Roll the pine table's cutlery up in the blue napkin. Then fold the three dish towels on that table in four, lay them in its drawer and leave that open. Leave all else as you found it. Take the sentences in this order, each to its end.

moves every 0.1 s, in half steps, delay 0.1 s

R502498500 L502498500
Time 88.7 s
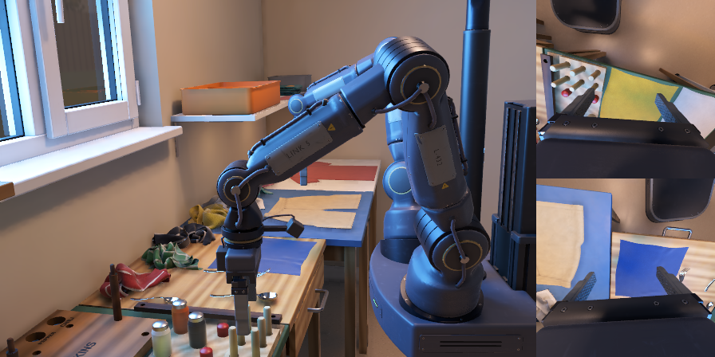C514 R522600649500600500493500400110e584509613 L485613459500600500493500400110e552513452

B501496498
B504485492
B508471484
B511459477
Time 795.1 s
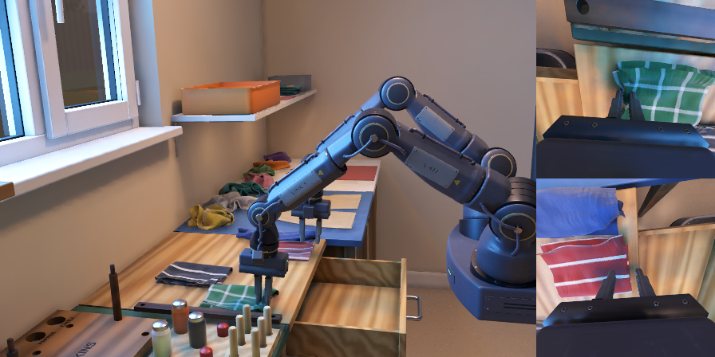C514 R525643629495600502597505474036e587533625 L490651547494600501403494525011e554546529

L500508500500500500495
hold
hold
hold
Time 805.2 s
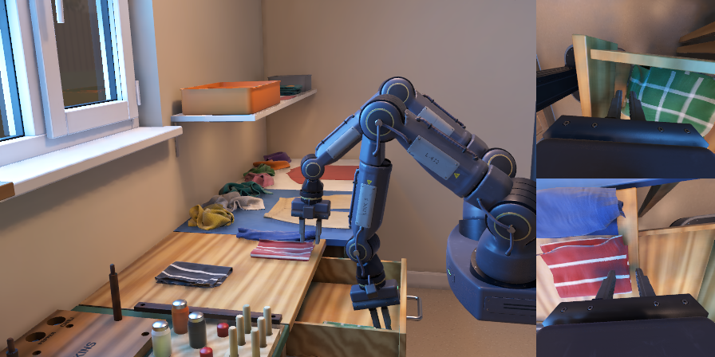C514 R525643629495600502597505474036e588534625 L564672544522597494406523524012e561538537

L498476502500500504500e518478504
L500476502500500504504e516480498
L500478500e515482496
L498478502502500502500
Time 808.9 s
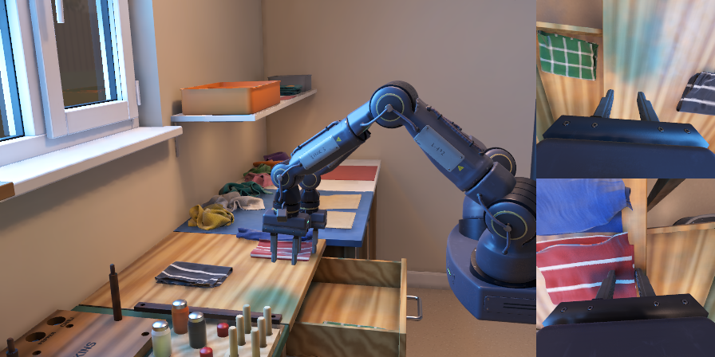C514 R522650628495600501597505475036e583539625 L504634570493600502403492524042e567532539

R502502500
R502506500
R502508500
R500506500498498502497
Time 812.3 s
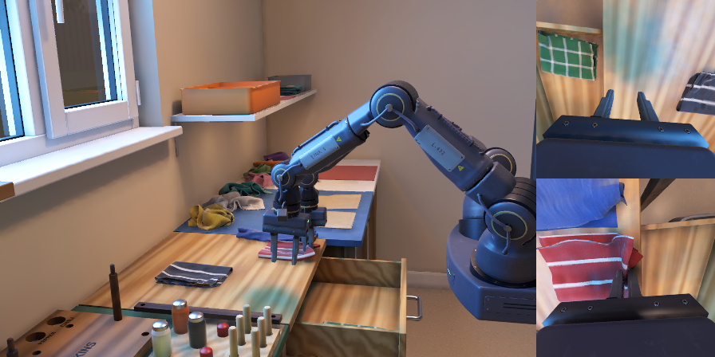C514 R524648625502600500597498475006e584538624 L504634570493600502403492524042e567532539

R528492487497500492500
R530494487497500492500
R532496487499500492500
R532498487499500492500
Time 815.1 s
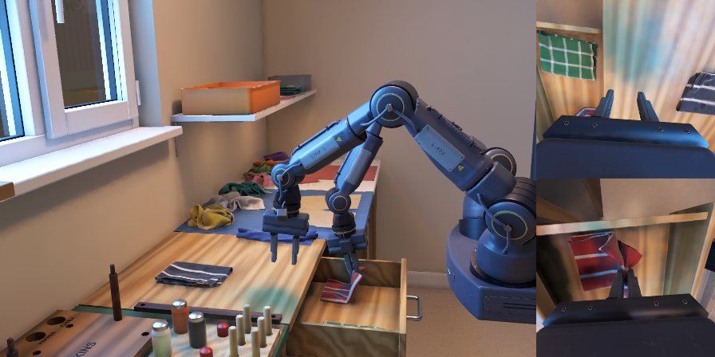C514 R558667615521598495595479476006e582540622 L504634570493600502403492524042e567532539

R523528496
R522526498
R524526499498500498500
R526524497
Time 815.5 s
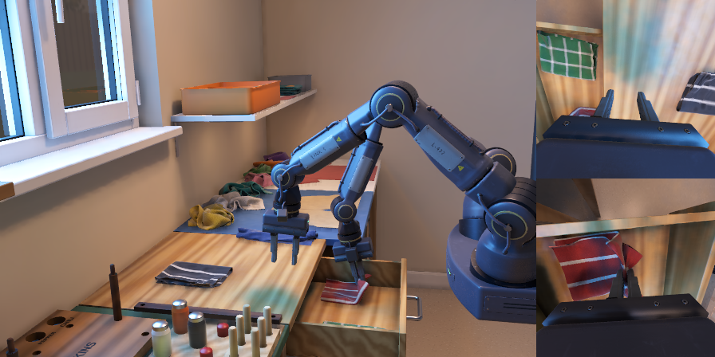C514 R562673614522597495594478476006e580543622 L504634570493600502403492524042e567532539

R527522495500500498500
R529520495500500498500
R531518495
R526512497
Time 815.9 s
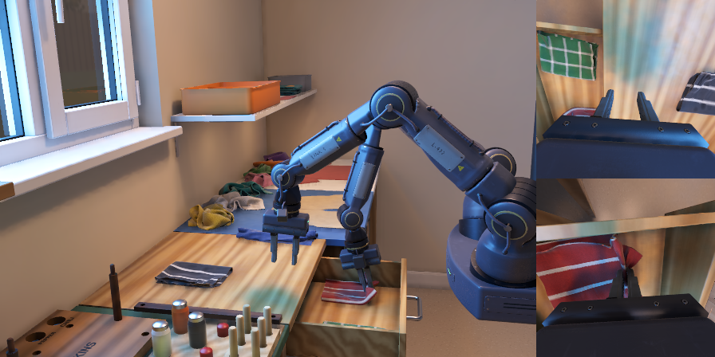C514 R568678613523597494594476476006e578546622 L504634570493600502403492524042e567532539

R521508496500500498500
hold
hold
hold
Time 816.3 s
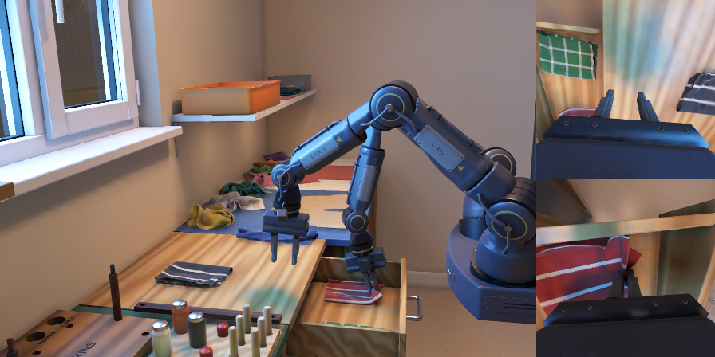C514 R571679613524597494594475476006e578547622 L504634570493600502403492524042e567532539

R504498496
R507500495498500502500
hold
hold
hold
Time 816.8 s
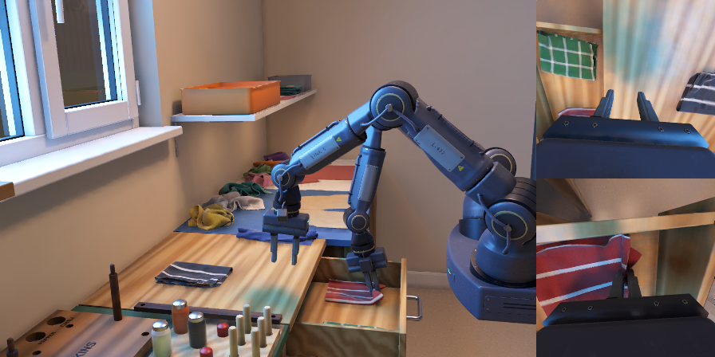C514 R571679612523597494594476476006e578546622 L504634570493600502403492524042e567532539

R506496497500500500516
R513494495502500500500
hold
R504498498
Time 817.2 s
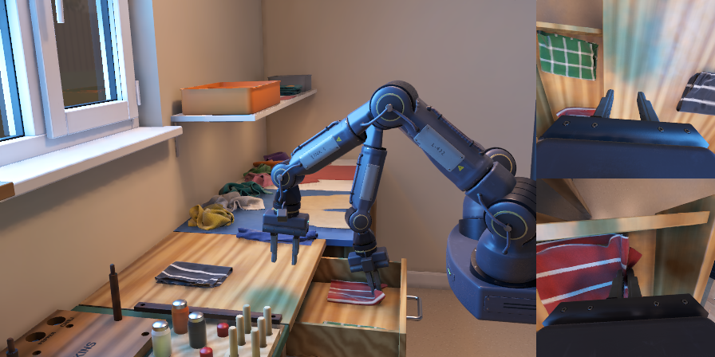C514 R573678612523597494594476476011e578545621 L504634570493600502403492524042e567532539

hold
hold
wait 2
R506500499
R510500497500500500497
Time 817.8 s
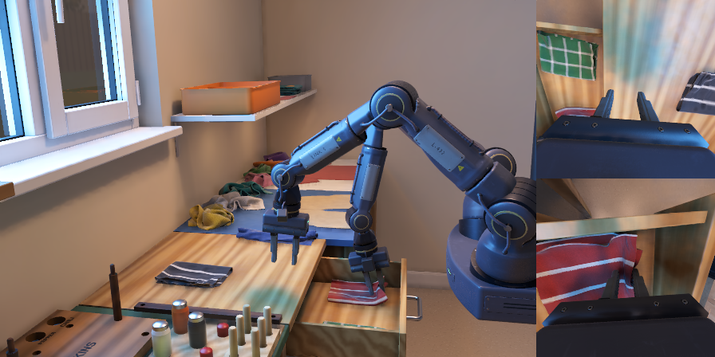C514 R573679612523597494594476476022e578546621 L504634570493600502403492524042e567532539

R516500498
R521500496498500498495
R521498494
R521498494500500498495
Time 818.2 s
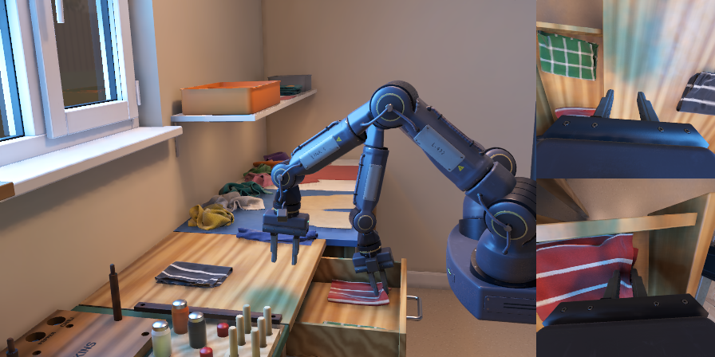C514 R577679611524597494594475476018e578545621 L504634570493600502403492524042e567532539

R521498494500500498500
R519496496
R512488497
R504482498500500502500
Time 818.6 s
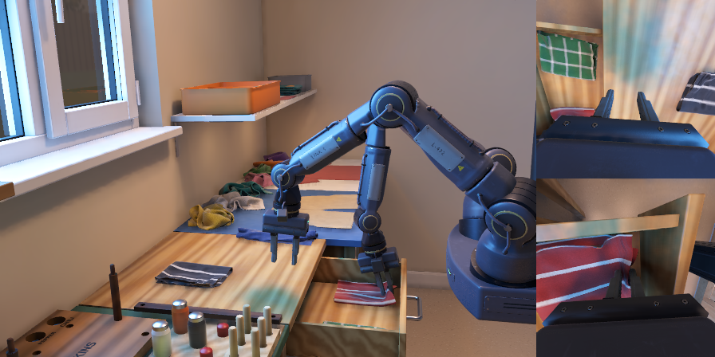C514 R580678610525597494594474476014e579544620 L504634570493600502403492524042e567532539

R502478498
R502478500502500502500
R500478500502500504500
R500478500
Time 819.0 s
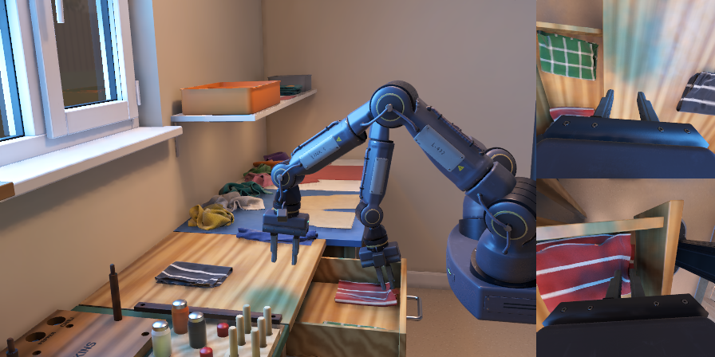C514 R580673610523597494594476476014e582539620 L504634570493600502403492524042e567532539

R498478502500500502500
R498480502502500502503
R500478502502500504500
R500478500
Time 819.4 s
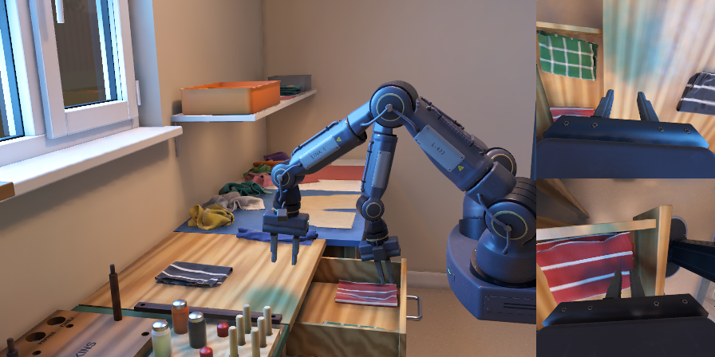C514 R580669610521598495595478476017e585535620 L504634570493600502403492524042e567532539

R498478502500500502500
R496480502502500504500
R496480502
R496480502
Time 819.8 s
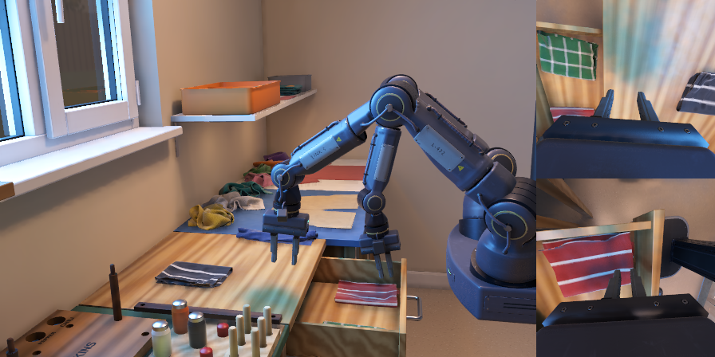C514 R579664611519598495595481476017e589531620 L504634570493600502403492524042e567532539

R496482502500500502500
R498488502
R500494500
hold
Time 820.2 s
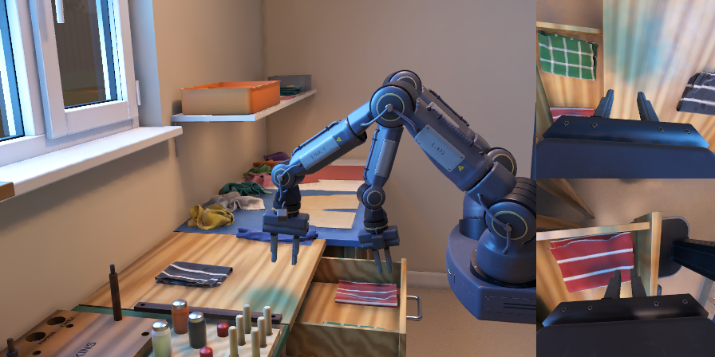C514 R578662611518598495595482476017e591529621 L504634570493600502403492524042e567532539

hold
R502498500
R502496500500500502503
R502484500502500502500 L498500502
R500470502502500504506e523476490 L493500505
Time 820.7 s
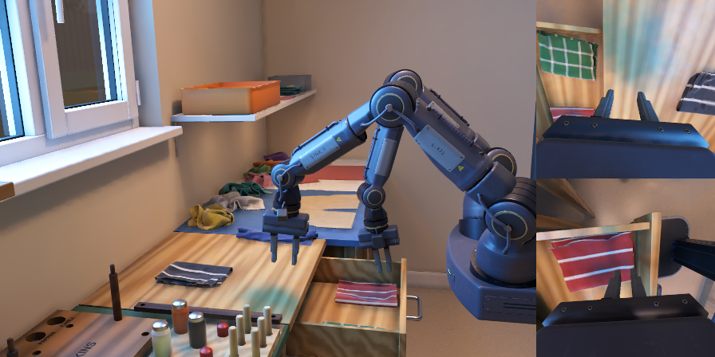C514 R578660611517598496595482476020e592528620 L503634570493600502403492524042e567532540

R496452504501500506500 L489502509
R491438507503500508506 L487504511498500498500
R489432513503500510500 L483504512
R486436519503498510507 L481504512
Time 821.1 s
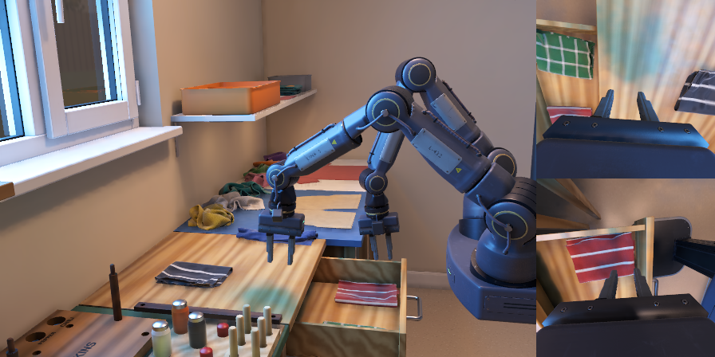C514 R576648613511599497596489475029e603519620 L500635572494600501403494524042e564536542

R483440526503500510500 L481506512
R482446534503500510509 L483506510500498502500
R479450542503500510500 L481506512502496502500
R479454546503500508510 L481506512502496500500
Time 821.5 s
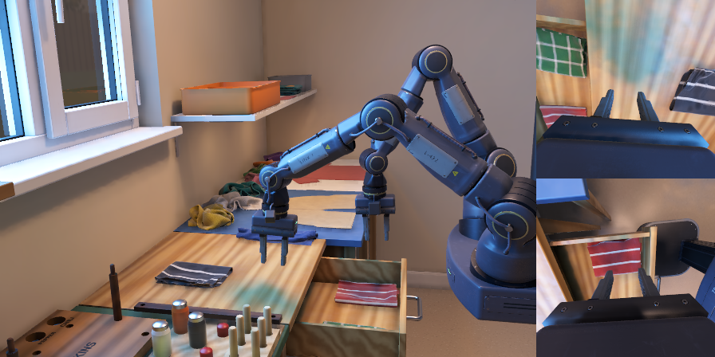C514 R571635621502600500597498475052e614512625 L495637575493600502403493523042e562540544

R479460548501500506500 L477508512500496500500
R476462550501500508510 L472508513
R474464553503500508500 L468510515500498500500
R474468553503500506505 L468510517
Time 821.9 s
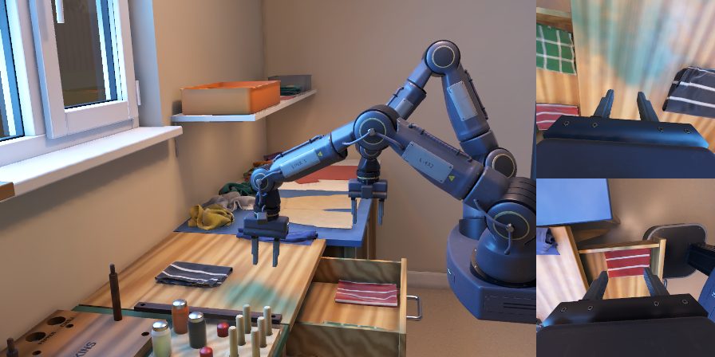C514 R567628631497600501597503475065e621511630 L489639578494600501402493521042e558548546

R477476544501500506500 L472510515502498500500
R485484531502500504500 L479506510
R495492513 L490502503
hold
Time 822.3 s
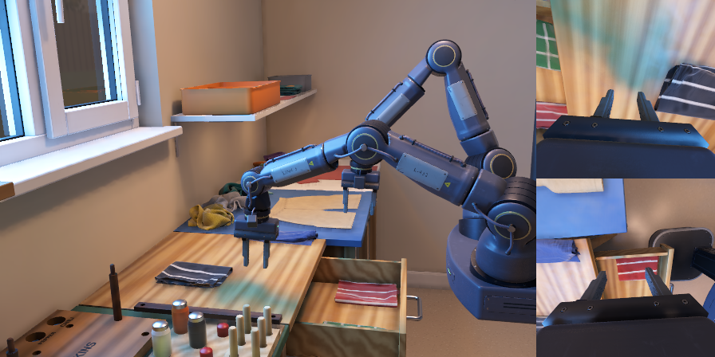C514 R563624638495600501597506476070e622511633 L485641580494600502402494520042e555555547

hold
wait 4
R500500496
hold
R502498498
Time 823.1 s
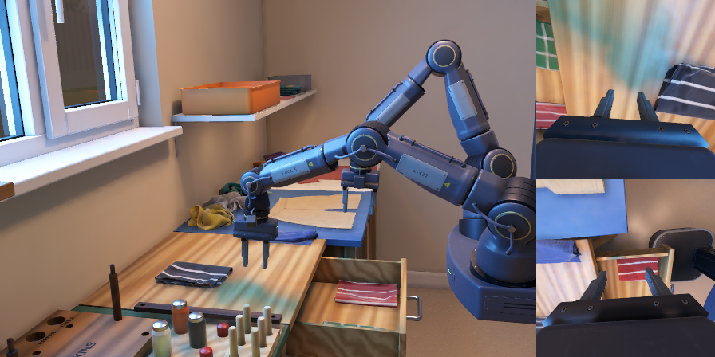C514 R563624638495600502597506476070e622511633 L485641580494600502402493520042e555555547

hold
L502498500 B501500500
B509500500
B524500500
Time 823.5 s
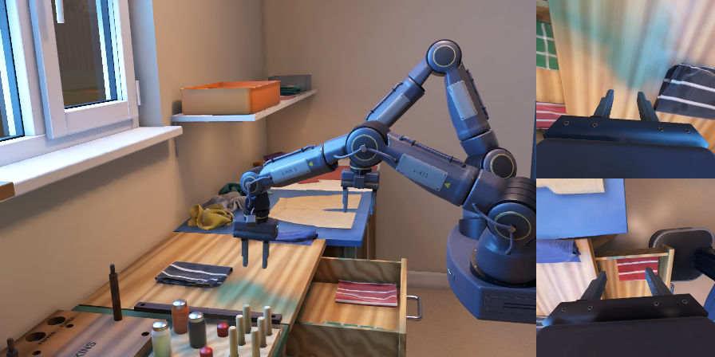C514 R563624638494600502597506476070e621511633 L484641581493600502402493520042e554555548

B538500500
B545500499
B543500499
B532500500
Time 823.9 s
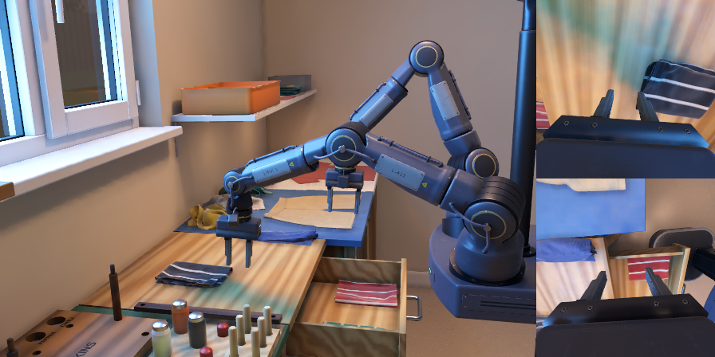C514 R546624643495600502597506475070e603511638 L468641585494600502402493520042e536555552

B514500500
hold
hold
R498500500
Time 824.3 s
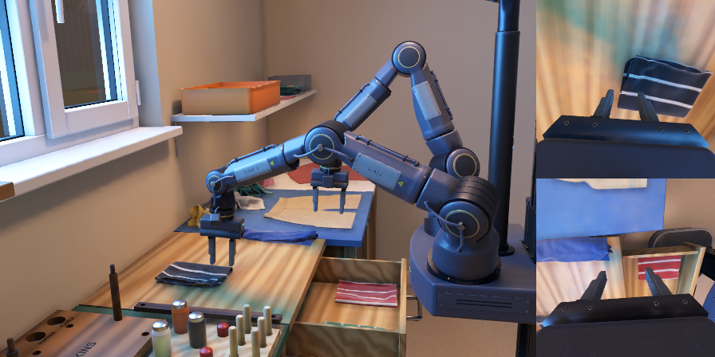C514 R542624644494600502597506475070e601510638 L463640586493600502402493520042e533554553

hold
hold
hold
hold
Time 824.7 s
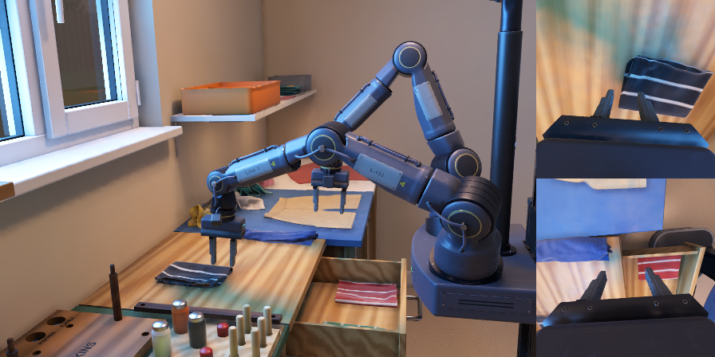C514 R541624644495600502597506475070e600511639 L463641586494600502402493520042e533555553

hold
L500502500500502500500
L496508502500504500500
L494514501500508500500
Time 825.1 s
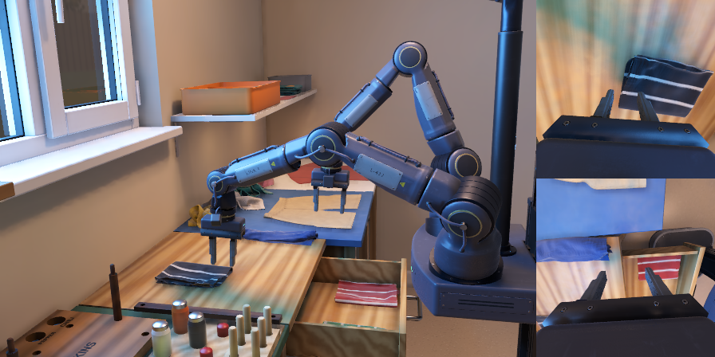C514 R541624644495600502597506475070e600511638 L462642587494600502403493522042e532556554

L494518501498510500500
L494520501498508500500
L494520503500506500500
L496520502500504500500
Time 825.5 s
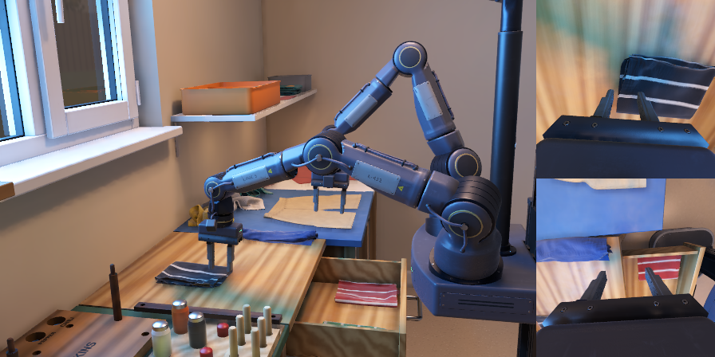C514 R541624644495600502597506475070e600511638 L460646587494600501404494528042e531562554

L498520500500504500500
L500518500
L500512500
hold
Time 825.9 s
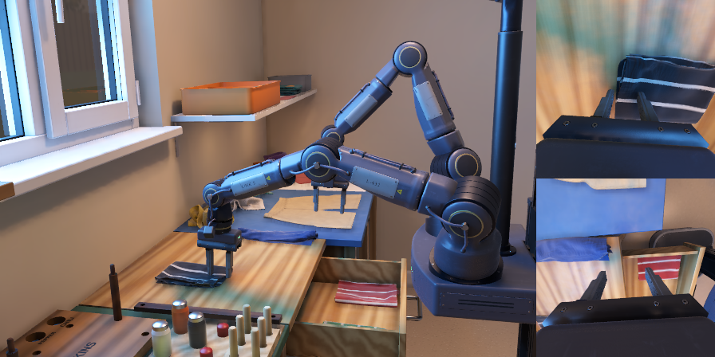C514 R541624644495600502597506475070e600511638 L460650588494600501405494529042e530565555

L502500498
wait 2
L502500498
L502504500
L502508500
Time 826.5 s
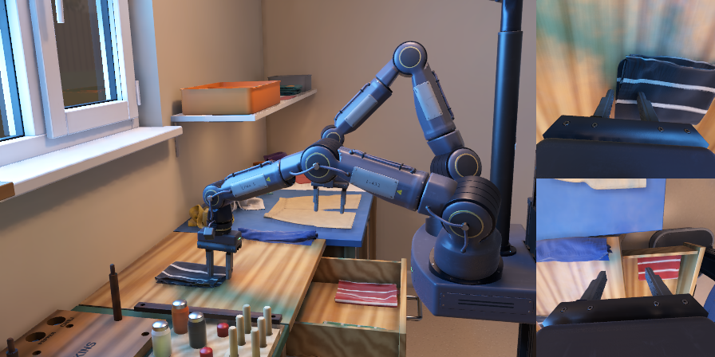C514 R541624644495600502597506475070e600511638 L460651588494600501405494529042e530565555

L502508498
L500508498500500500496
L498510500
L498510500500502500492
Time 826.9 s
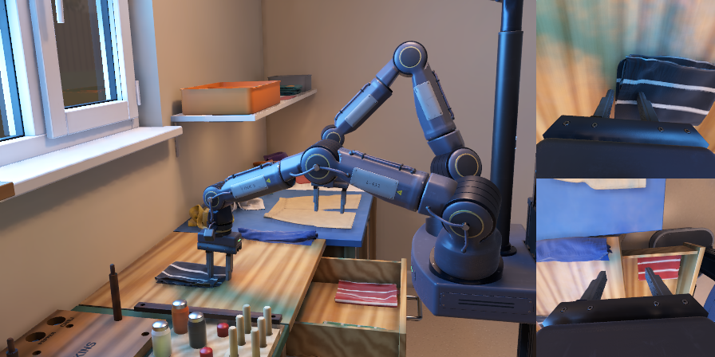C514 R541624644494600502597506475070e600511638 L459651588494600502405494529042e529567555

L496508500
L500508498500500498493
L498508500
L500508498498500498497
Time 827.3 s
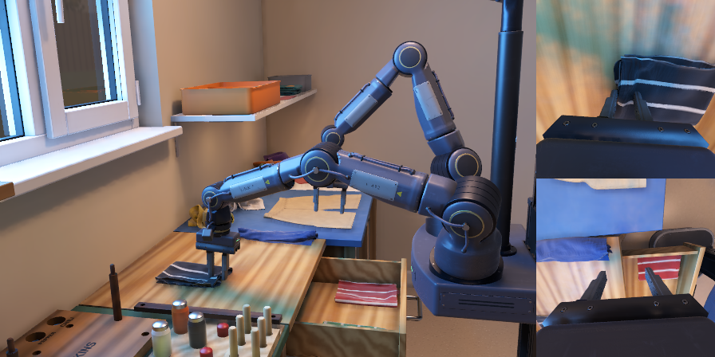C514 R541624644495600502597506475070e600511638 L458651588494600502405494530027e529568555

L500510498
L500510498500500500497
L500508498
L500508498
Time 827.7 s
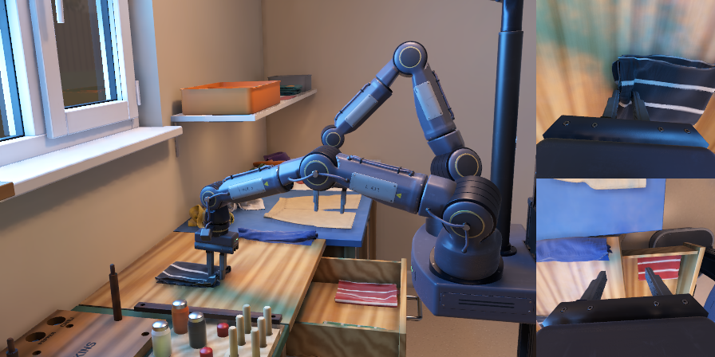C514 R541624644494600502597506475070e600511638 L457651589494600502405493530022e529569555

hold
hold
hold
L502510498500500498494
hold
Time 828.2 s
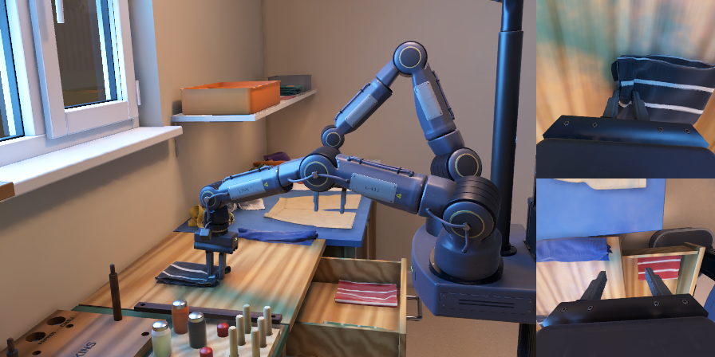C514 R541624644494600502597506475070e600511638 L457651589494600502405494530022e528571555

L500508498498500500490
hold
L500510498500500498493
L498510498500500498493
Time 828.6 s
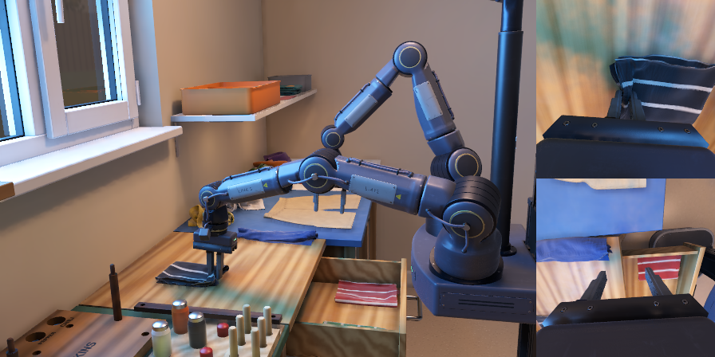C514 R541624644494600502597506475070e600511638 L456651589494600502405494530010e528572555

L498508498500500500495
L500508498498500500495
L502510498498500498495
hold
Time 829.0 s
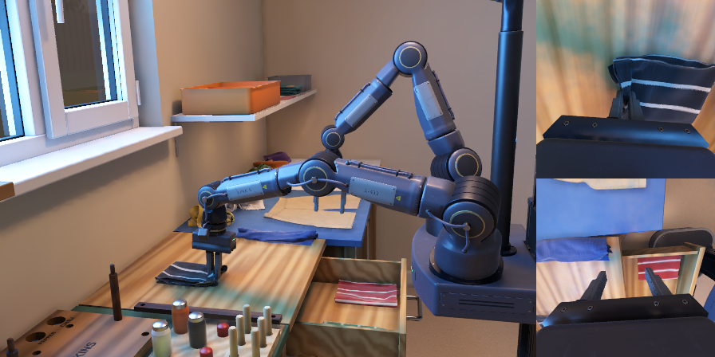C514 R541624644494600502597506475070e600511638 L456651589494600501405494530009e528574556

L504510496500500500500
hold
hold
hold
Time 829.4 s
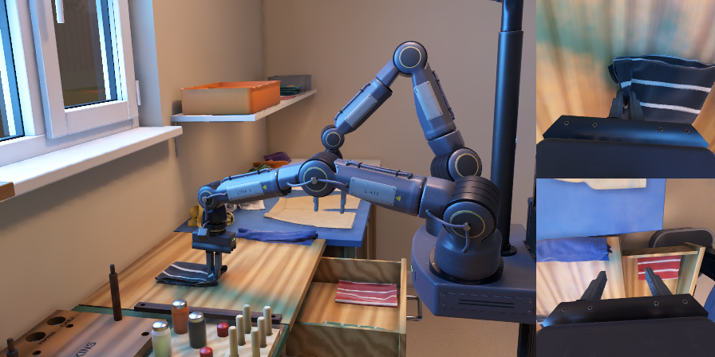C514 R541624644494600502597506475070e600511638 L456651589494600502405494530009e528573556

L510504497500498498500
L521498496498498496500
L533492496499498494500
L541486496499498494500
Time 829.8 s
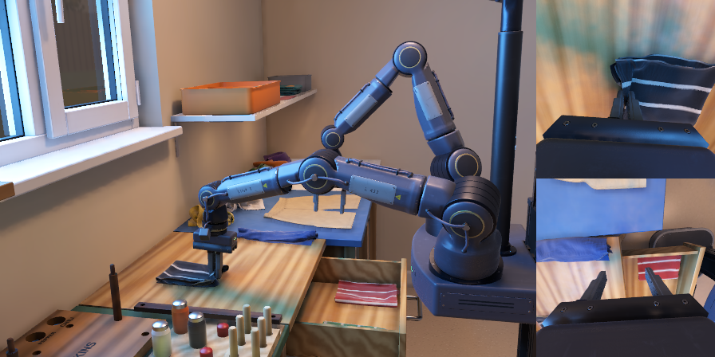C514 R541624644495600502597506475070e600511638 L458651589496600501404495529007e529569555

L546484503
L545486509
L545490511498498498500
L543492513498500496500
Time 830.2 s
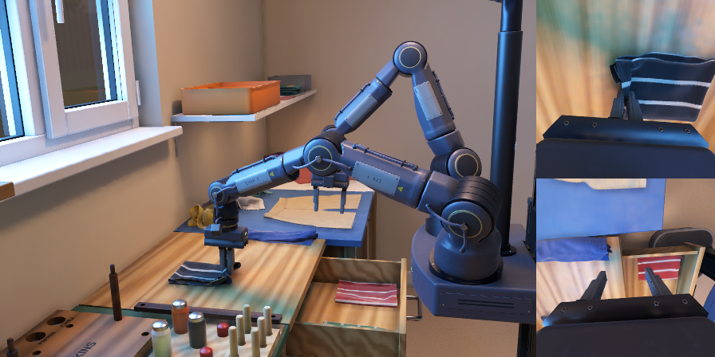C514 R541624644495600502597506475070e600511638 L468648590498600500404498528007e533558556

L543494515
L542494517500500498500
L545496515
L545496513500500498500
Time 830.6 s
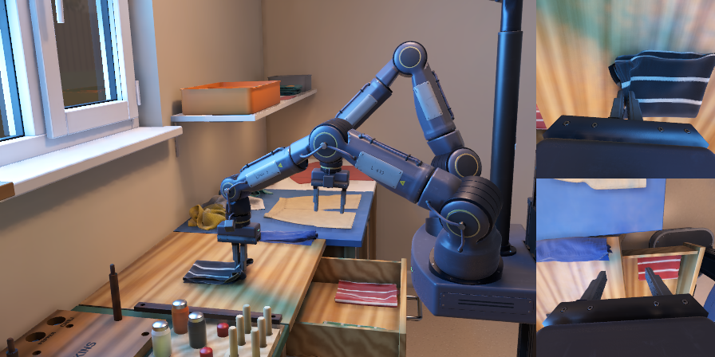C514 R541624644495600502597506475070e600511638 L476647594500600500404500528007e537551557

L545496511500500496500
L543496509498498496500
L546498507
L546498507500498498500
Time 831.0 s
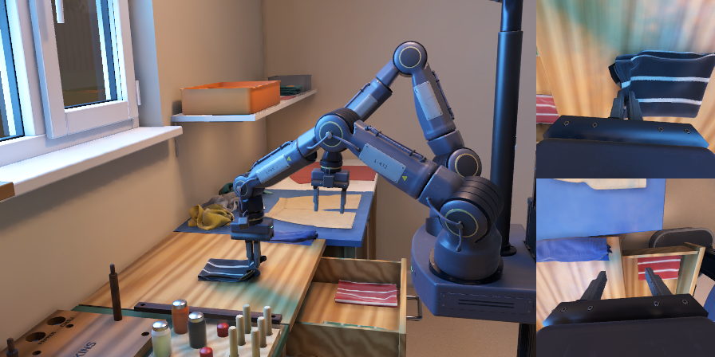C514 R541624644495600502597506475070e600511638 L486647596502600499404502527007e540546559

L546498507500498496500
L546498505498496496500
L546498501
L546498499498498496500
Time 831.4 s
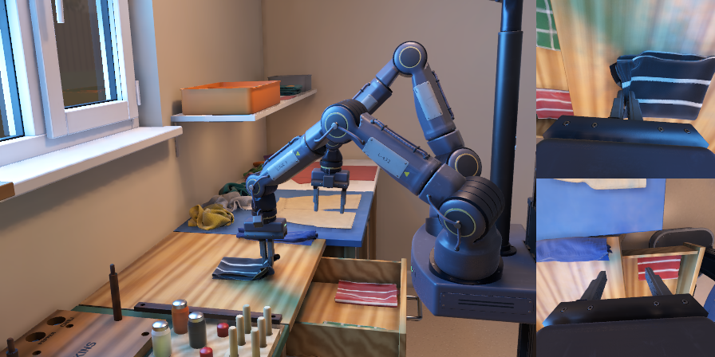C514 R541624644495600502597506475070e600511638 L496647597504600499403504525007e544541559

L545496497
L545498495500500496500
L545498491500500496500e518480502
L545498489498500496500e518482502
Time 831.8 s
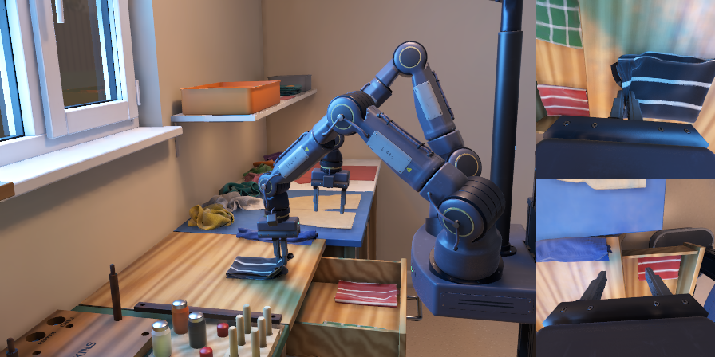C514 R541624644495600502597506475070e600511638 L505647597506600499403507525007e548536559

L545500489498500496500e514484498
L545500491498500496500
L545500491498500496500
L545498489
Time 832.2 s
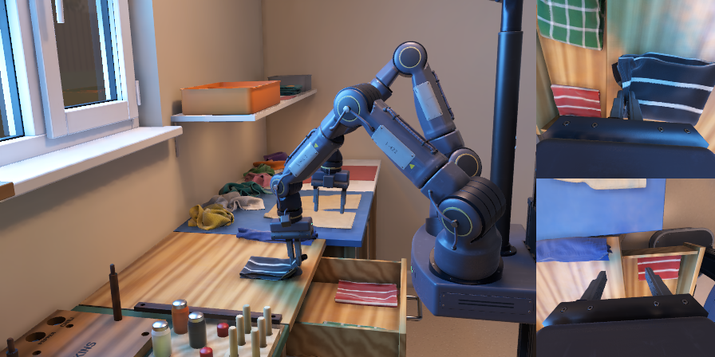C514 R541624644495600502597506475070e600511638 L515647595509600497404509525007e551533559

L545500489500500496500
L543500489498500496500
L543500489498500496500
L543500489498500496500
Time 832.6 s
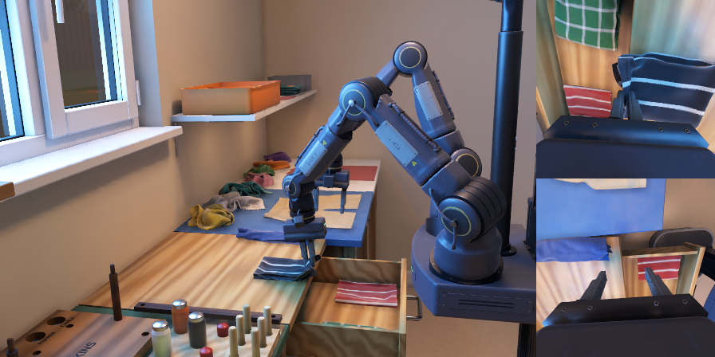C514 R541624644495600502597506475070e600511638 L524647592512599497404512524007e554529558

L535500490500500496500
L525500493500500496500
L515500496
hold
